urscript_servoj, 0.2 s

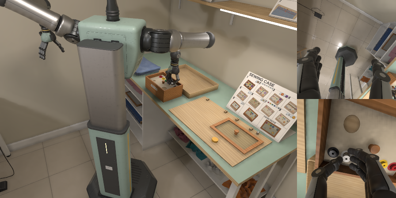R joints 80 46 -104 96 -69 -9 72, 508 -267 108, 0 1 -100, 40 92 1, 17, tips 0 -18 145, 23 12 146, 0 16 147, -23 13 146. L joints 43 138 -52 135 -67 24 -102, 199 527 370, 1 0 -100, 90 -43 1, 126, tips 0 76 145, 23 -74 147, 0 -74 147, -23 -74 147. Torso joints 858. Base. Camera -931 -437 917, 80 20 -56, 26 -97 2
servoj([1.4029, 0.8014, -1.8208, 1.6674, -1.2038, -0.1496, 1.2632]) # right
rq_move(221) # right
set_thumb([0.000, -0.018, 0.145]) # right
set_index([0.023, 0.012, 0.146]) # right
set_middle([0.000, 0.016, 0.147]) # right
set_ring([-0.023, 0.013, 0.146]) # right
servoj([0.7589, 2.4086, -0.9075, 2.3638, -1.1623, 0.4202, -1.7726]) # left
rq_move(0) # left
set_thumb([0.000, 0.076, 0.145]) # left
set_index([0.023, -0.074, 0.147]) # left
set_middle([0.000, -0.074, 0.147]) # left
set_ring([-0.023, -0.074, 0.147]) # left
set_torso([0.858])
set_base([0.000, 0.000, 0.0000])

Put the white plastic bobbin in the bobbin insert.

servoj([1.3943, 0.7991, -1.8227, 1.6582, -1.1940, -0.1547, 1.2554]) # right
rq_move(252) # right
set_thumb([0.000, -0.015, 0.145]) # right
set_index([0.023, 0.012, 0.147]) # right
set_middle([0.000, 0.012, 0.146]) # right
set_base([0.000, 0.000, -0.0003])
